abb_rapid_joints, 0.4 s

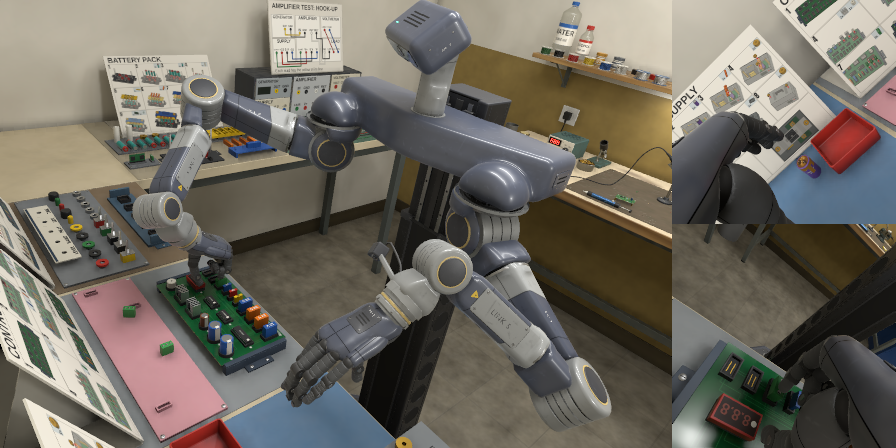R joints 38 99 -117 85 -52 95 38, 369 -226 60, -3 -1 -100, -100 2 3, 22, tips 15 21 124, 15 72 126, 6 44 74, -10 41 66, -21 39 60. L joints 73 62 -64 128 56 -84 27, 439 236 191, 19 -4 -98, -96 20 -20, 96, tips 15 12 123, 21 -106 124, 4 -106 125, -13 -107 122, -28 -104 102. Torso joints 560. Base. Camera 832 599 741, -62 -62 -48, -75 64 14
T_ROB_R: MoveAbsJ [38.2,98.9,-116.9,84.5,-52.3,94.7,38.1], vmax, fine, tool0;
T_ROB_R: g_MoveTo 21.6;
T_ROB_R: Set_thumb [14.6,21.2,124.2];
T_ROB_R: Set_index [15.3,71.9,125.6];
T_ROB_R: Set_middle [5.8,43.7,73.6];
T_ROB_R: Set_ring [-9.9,40.5,66.1];
T_ROB_R: Set_little [-21.4,38.9,59.6];
T_ROB_L: MoveAbsJ [73.2,62.0,-64.4,128.0,55.8,-83.7,26.7], vmax, fine, tool0;
T_ROB_L: g_MoveTo 96.0;
T_ROB_L: Set_thumb [15.1,12.0,123.1];
T_ROB_L: Set_index [21.1,-105.7,124.2];
T_ROB_L: Set_middle [4.0,-106.2,125.3];
T_ROB_L: Set_ring [-12.5,-106.9,121.5];
T_ROB_L: Set_little [-28.1,-104.4,102.2];
Set_torso [560.2];
Set_base [0.0,0.0,0.0];

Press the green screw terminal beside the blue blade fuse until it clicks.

T_ROB_R: MoveAbsJ [34.3,101.4,-115.4,84.4,-57.3,99.1,27.1], vmax, fine, tool0;
T_ROB_R: g_MoveTo 12.9;
T_ROB_R: Set_thumb [14.9,24.3,124.1];
T_ROB_R: Set_index [14.8,69.9,125.3];
T_ROB_R: Set_middle [5.8,43.7,74.6];
T_ROB_R: Set_ring [-9.9,39.5,66.0];
T_ROB_R: Set_little [-20.4,38.9,59.6];
T_ROB_L: MoveAbsJ [73.2,62.1,-64.1,128.2,56.1,-83.8,26.8], vmax, fine, tool0;
Set_base [0.0,-0.1,0.0];
